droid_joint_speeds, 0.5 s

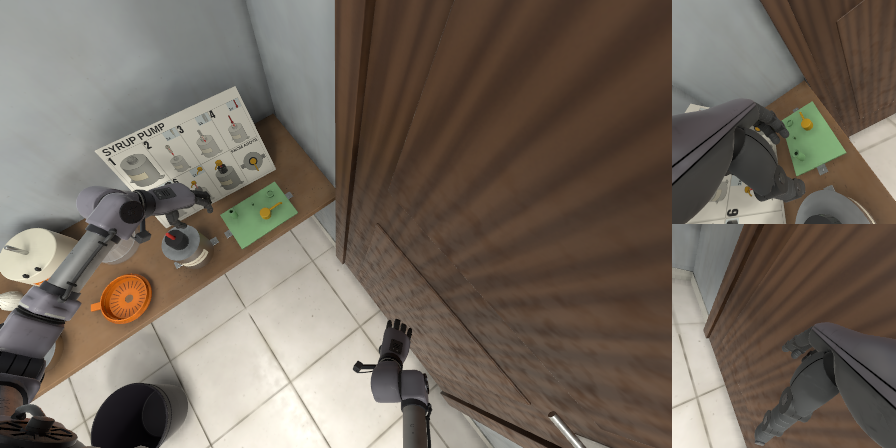R joints -23 -5 77 147 19 -152, 250 -147 689, -1 -10 -99, 100 -10 0, 96, tips 15 -12 123, 26 105 124, 5 106 125, -16 106 122, -40 102 103. L joints -9 49 99 69 -55 -34, 425 458 960, -1 0 -100, -83 56 0, 61, tips 15 -9 124, 24 -85 126, 5 -85 125, -11 -40 66, -27 -38 59. Torso joints 618. Base. Camera 214 14 1705, 35 9 -93, 24 -97 0

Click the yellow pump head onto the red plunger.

[0.00, 0.00, 0.00, 0.00, 0.00, 0.00, 0.00, 0.000, 0.000, 0.000, 0.000, 0.000, 0.000, 0.000, 0.000, 0.000, 0.000, 0.000, 0.000, 0.000, 0.000, 0.000, 0.37, -0.99, -0.41, -1.55, 0.08, 1.00, 0.37, 0.000, 0.000, 0.000, 0.000, 0.000, 0.000, 0.000, 0.000, 0.000, 0.000, 0.000, 0.000, 0.000, 0.000, 0.000, 0.000, 0.000, 0.000, 0.000]
